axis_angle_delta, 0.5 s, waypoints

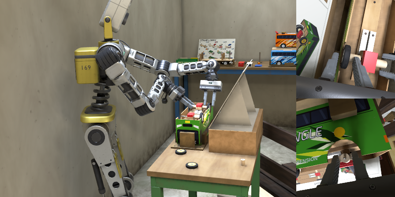R 453 69 141, 75 -27 -61, 34 94 1, 27. L 544 45 153, -17 -38 -91, -94 34 4, 31. Base. Camera 201 -2053 665, 1 98 -22, 100 -2 -4

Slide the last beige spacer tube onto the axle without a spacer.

right position: -2.0 0.6 1.8
left position: 0.0 0.0 0.0; rotation: 0.12 0.99 -0.02 0.1
base: 0.0 0.0 0.0
